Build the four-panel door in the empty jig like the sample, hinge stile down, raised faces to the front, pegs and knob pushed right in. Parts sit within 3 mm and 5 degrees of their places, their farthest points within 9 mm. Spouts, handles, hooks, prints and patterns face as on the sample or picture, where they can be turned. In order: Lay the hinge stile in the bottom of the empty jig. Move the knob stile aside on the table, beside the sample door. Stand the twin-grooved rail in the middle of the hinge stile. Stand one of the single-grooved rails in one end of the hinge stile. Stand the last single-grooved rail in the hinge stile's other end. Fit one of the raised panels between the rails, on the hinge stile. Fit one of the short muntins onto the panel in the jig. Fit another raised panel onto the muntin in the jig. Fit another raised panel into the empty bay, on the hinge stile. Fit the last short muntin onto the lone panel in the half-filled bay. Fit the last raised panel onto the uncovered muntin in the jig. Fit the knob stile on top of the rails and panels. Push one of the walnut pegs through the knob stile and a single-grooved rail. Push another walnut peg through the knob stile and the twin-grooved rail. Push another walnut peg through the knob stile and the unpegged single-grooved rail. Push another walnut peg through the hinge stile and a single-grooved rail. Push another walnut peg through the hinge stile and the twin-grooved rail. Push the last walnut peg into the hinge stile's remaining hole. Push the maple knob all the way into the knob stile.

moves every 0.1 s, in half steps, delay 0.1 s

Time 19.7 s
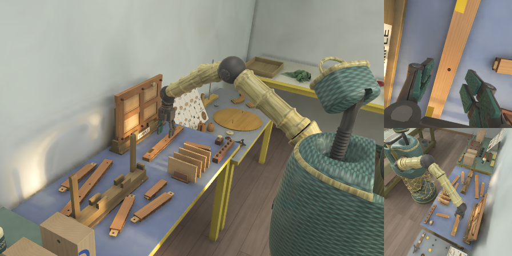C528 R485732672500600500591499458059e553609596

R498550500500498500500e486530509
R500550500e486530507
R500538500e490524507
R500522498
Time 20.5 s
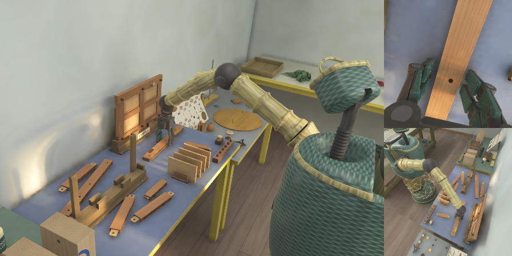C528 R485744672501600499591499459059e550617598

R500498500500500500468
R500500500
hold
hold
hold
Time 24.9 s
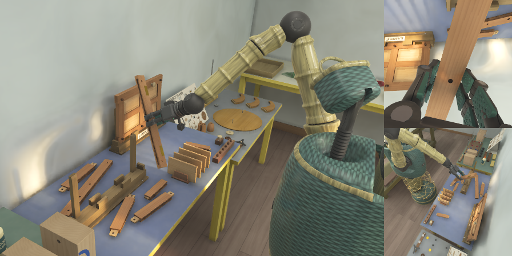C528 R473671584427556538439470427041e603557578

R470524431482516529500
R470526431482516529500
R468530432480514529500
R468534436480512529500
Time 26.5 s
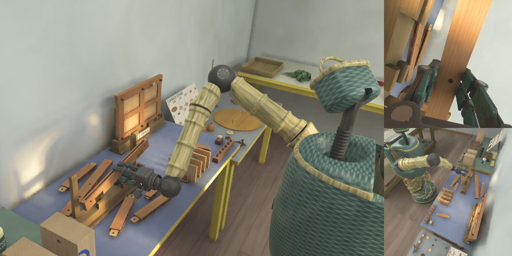C528 R446709538411508546486401491041e542615583

R484562497485500521500
R490550501493500510500
R494530502498500504500
R498514502
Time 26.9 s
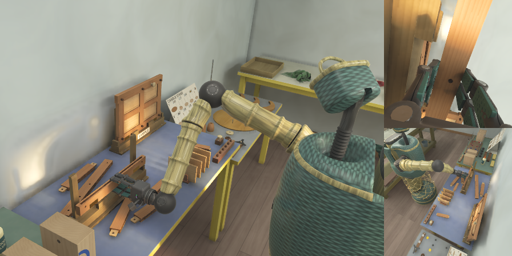C528 R442722537411501546499400500041e534633583

R500504502
hold
hold
R500498498
hold
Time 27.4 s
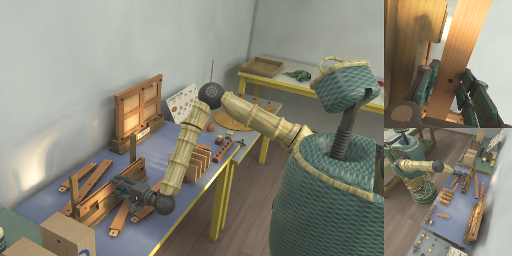C528 R442723537411501546499400500041e534635583

hold
R500502500
R500504500
R500510500
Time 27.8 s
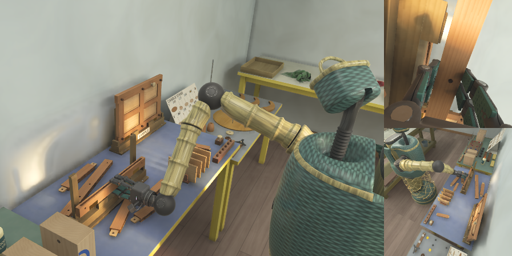C528 R442724537411501546499400500041e534635583

R502512498
R502510498
R500506500
R500502500
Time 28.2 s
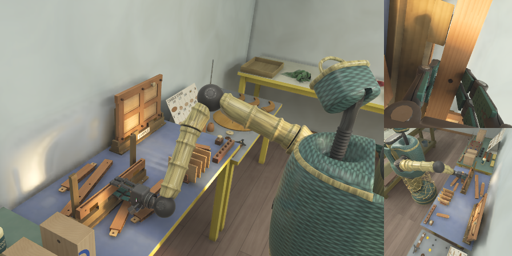C528 R442726537411501546499400500041e533637582

R500500500500500502511
hold
R500500500500500500500
hold
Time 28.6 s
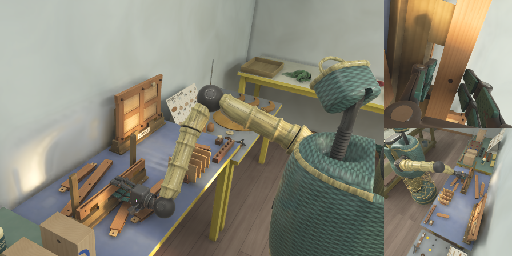C528 R442726537411500546500400500052e533637582

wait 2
R504500498
R510500493
R521498489
R527498485498500496500
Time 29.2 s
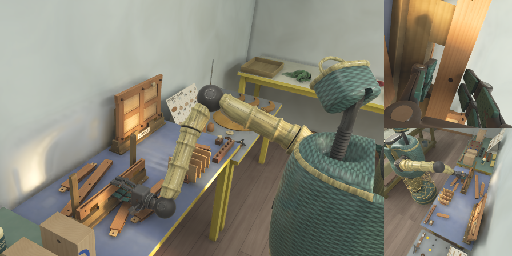C528 R443726537411500546499400500052e533637582

R521492487491500486500
R512486493487500475500
R504484500484500469500
R500482500482500467500
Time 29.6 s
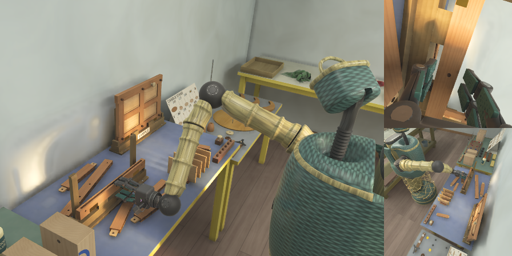C528 R448725534412512546489401505052e535633585

R496484502482500467500
R494484502482500467500
R494484502482500465500
R494484504482500465500
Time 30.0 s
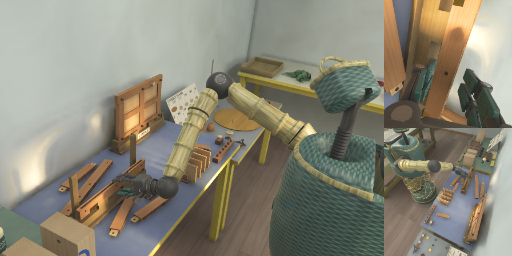C528 R447721535418539543465408518052e542625592

R494484504482500467500
R492484504482500467500
R492484504482500467500
R492484502482500467500e515496519
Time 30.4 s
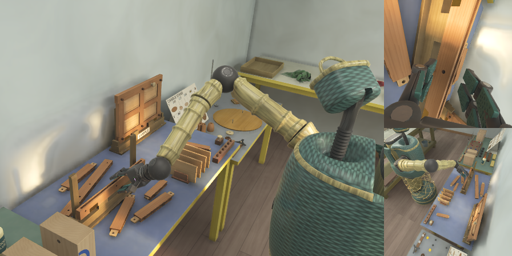C528 R446718536432564536443423529052e548619597

R492484504482500467500
R490486505480500467492
R490486503480500467500
R492486504482500467500
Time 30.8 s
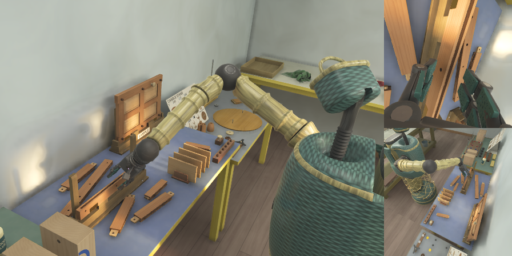C528 R444715536450583526427444538051e550619600

R492486506482500467500
R490488505482500467500
R488490507482500467500
R488492505484498467500
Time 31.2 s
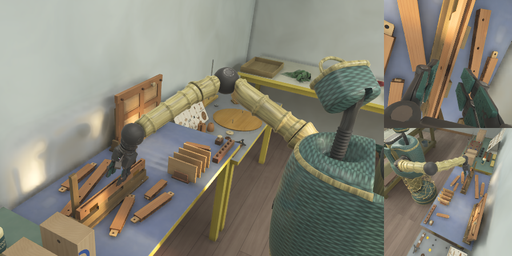C528 R442712537473595514416470544044e548624601

R490498505484500469500
R492504502487500475500
R494506502491500482500
R498504502495500490500
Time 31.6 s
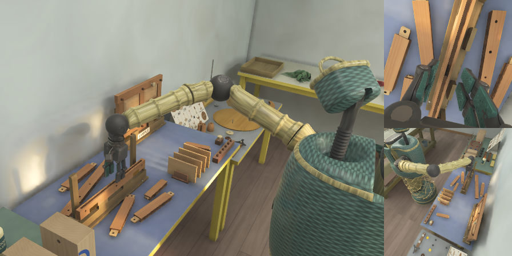C528 R440711538496600502411495546044e544632599

hold
hold
R500502498
R500510500
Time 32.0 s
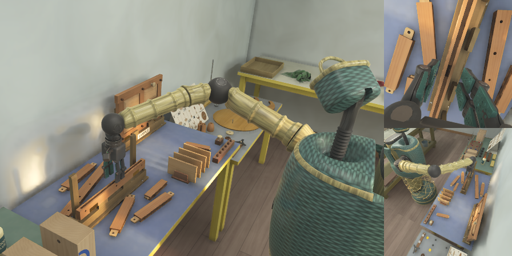C528 R439711539500600500411500546044e542634598

R500522500
R500530500
R500534498
R502534498
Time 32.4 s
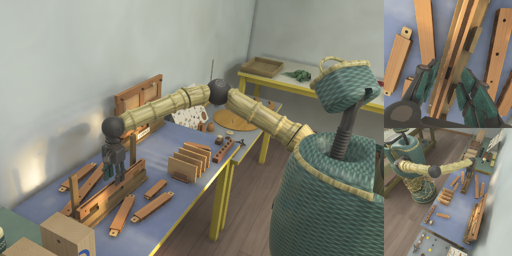C528 R439716539500600500411500546044e542636598

R502526500
R500514500
hold
hold
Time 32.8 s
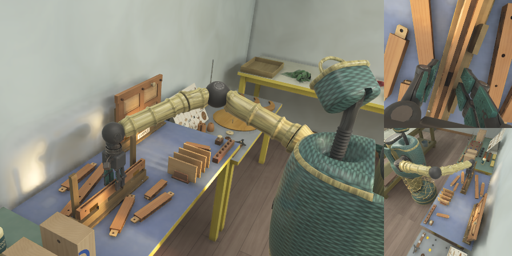C528 R439721539500600500411500546044e541639598

hold
R500500500500500500464
hold
hold
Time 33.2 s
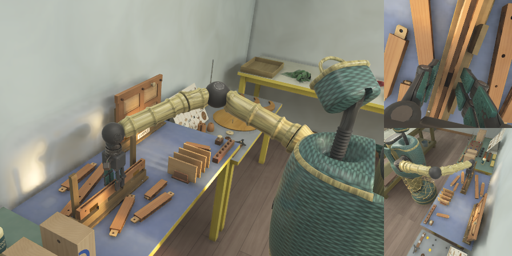C528 R439721539500600500411500546034e541639598

hold
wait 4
R502496500
R500492500
R492488502
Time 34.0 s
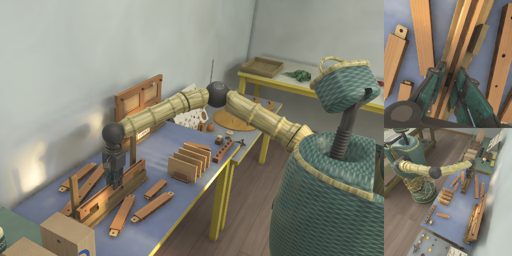C528 R439721539500600500411500546020e541639598

R484488507
R481492511
R481498511
R488508507
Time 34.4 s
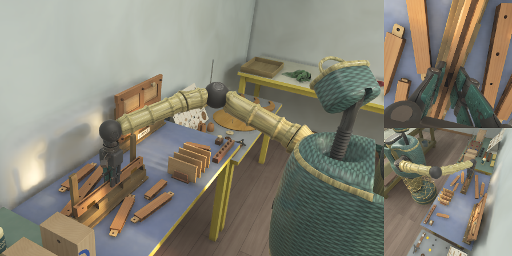C528 R436720540500600500411500546020e540639597

R498518500
R500524500
R500524500
R502522500
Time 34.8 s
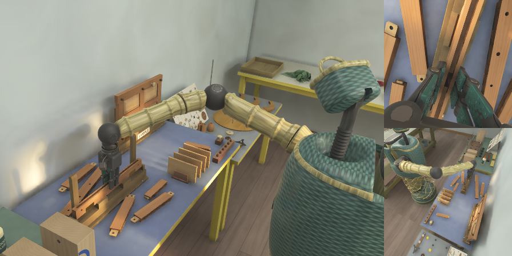C528 R435724541500600500411500546020e539641596

R500518500
R500512500
R500508498
hold
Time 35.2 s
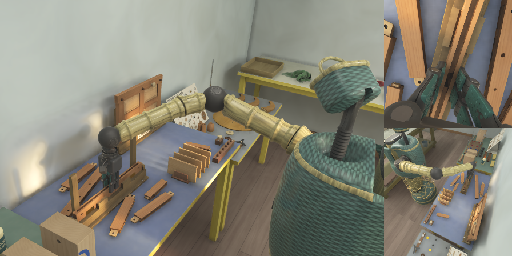C528 R435728541500600500411500546020e539644596

R502500500
hold
hold
R500502500500500498522
hold
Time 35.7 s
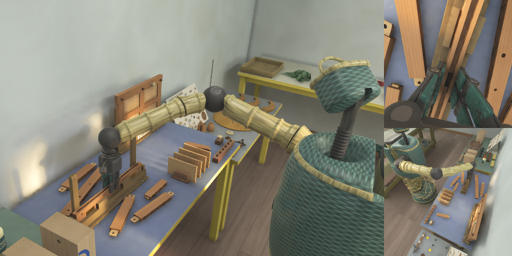C528 R435728541500600500411500546020e539644597

R500500498500500500500
hold
hold
hold
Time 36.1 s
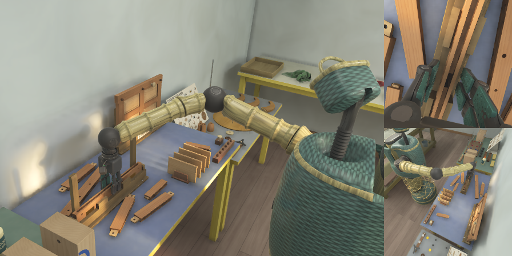C528 R435728541500600500411500546042e538644596

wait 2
R500494500
R500486500
R500470500500502500500
R500460500500506500500
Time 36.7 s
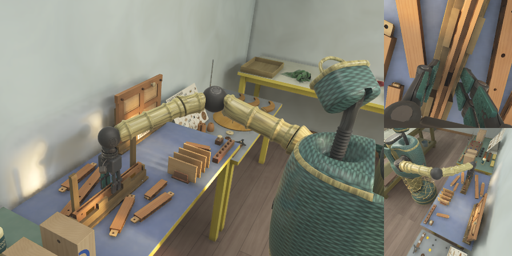C528 R435727541500600500411500546042e539643596

R498462502500518500500
R496472502500528500500
R492482504500534500500
R488486509500538500500
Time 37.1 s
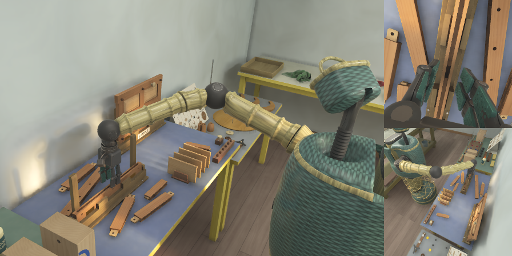C528 R435719541500600500417500556042e539639596

R487488511500538500500
R486492509500538500500
R485496511500538500500
R483498511500536500500
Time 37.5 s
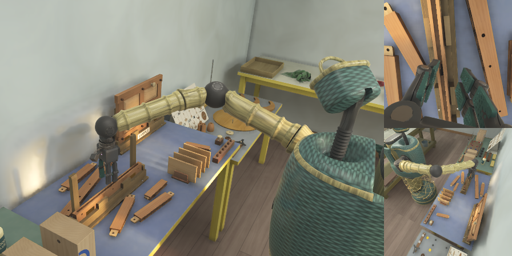C528 R432717543500600500437500578042e539637594

R483498513500536500500
R485500511500538500500
R485500511500538500500
R485502511502538500500
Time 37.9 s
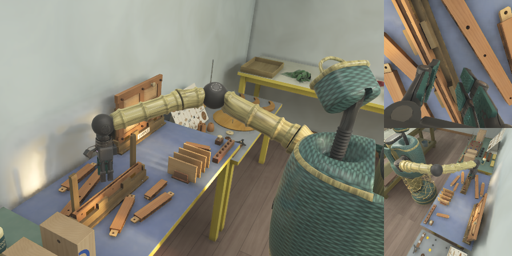C528 R428717546501600500462501592042e537638591

R485502513502538500500
R485504511500536500517
R485504513500536502500
R485504511500538502500
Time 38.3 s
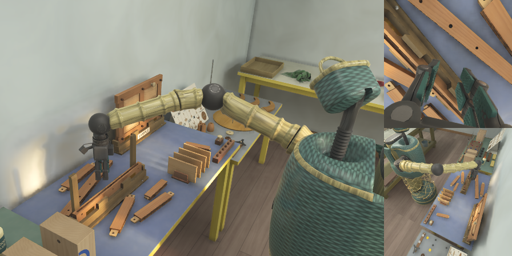C528 R424717549501600500489500599046e535638589

R485504511500538500500
R485506511500536500500
R483506511500536500500
R485506511500538500500
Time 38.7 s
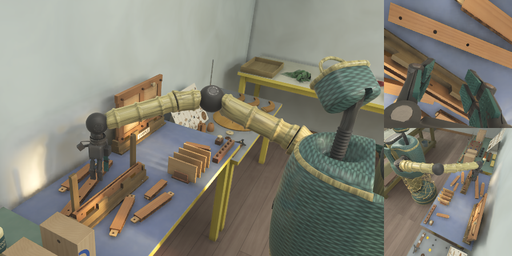C528 R421719551501600500518500598059e534640586

R487506511502538500500
R485508511502538500500
R485508511500536500500
R485508511500536502500
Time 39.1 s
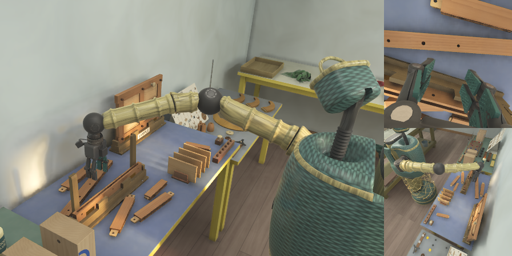C528 R417720554501600500545500589059e532641583

R487508511500538502500
R486508509500538500500
R485510511500538500500
R487510511500536500500
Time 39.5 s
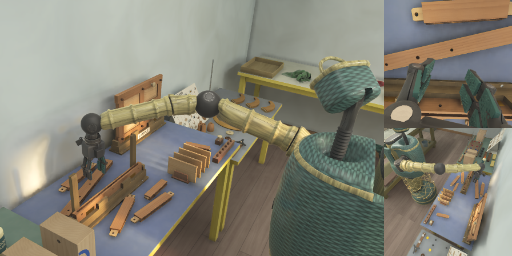C528 R414722556501600500569500573059e530644580

R487510511500536500500
R486510509502538500500
R486512509502538500500
R488512509500536500500
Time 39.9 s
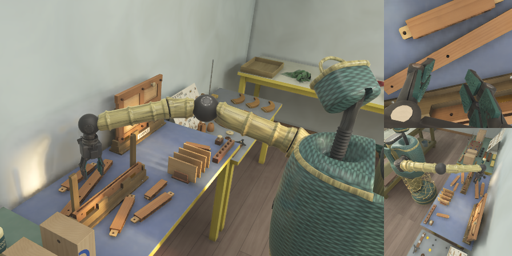C528 R411724558501600500587500550059e528647577

R489512511500536502500
R488512509500538502500
R488514507500538500500
R490516507500536500500
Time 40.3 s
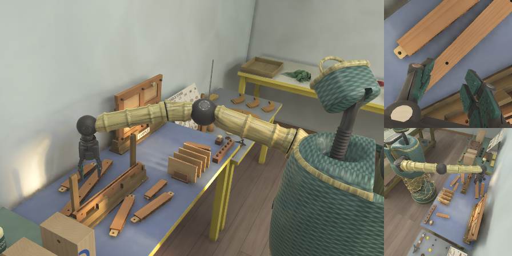C528 R408727561500600499597500523059e526650574

R490518507502536500500
R492516506502538500500
R496516502500534500500
R496514502500530500500
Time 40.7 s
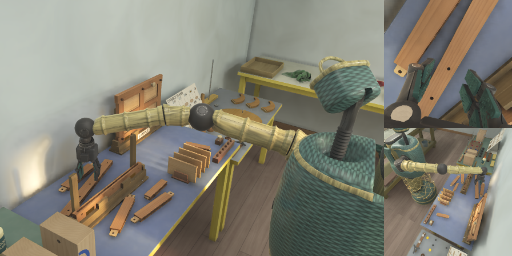C528 R406731562501600500600499495059e524654570

R498510502500520500500
R500506500500510500500
hold
hold
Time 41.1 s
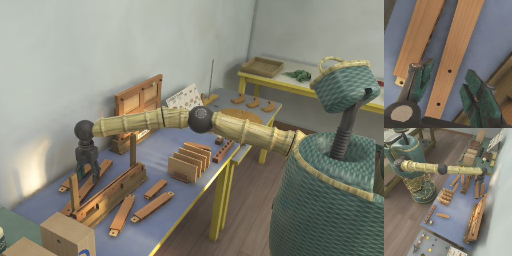C528 R406734562501600500598499479059e524656569

hold
hold
R500504500
R500512500
R500526498
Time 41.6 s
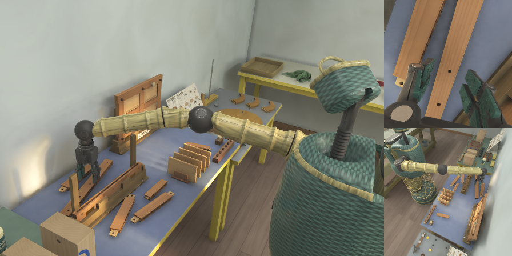C528 R406734562501600500598499479059e524657569

R500536500
R500536500
R500530500
R500518498
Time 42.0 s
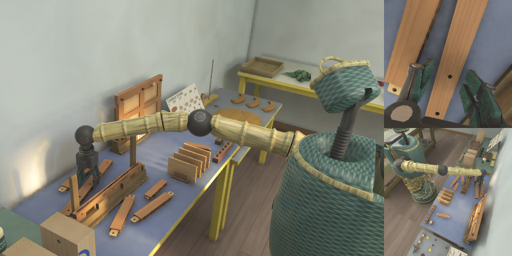C528 R406741562501600500598499479059e523661569

R500510498
hold
hold
hold
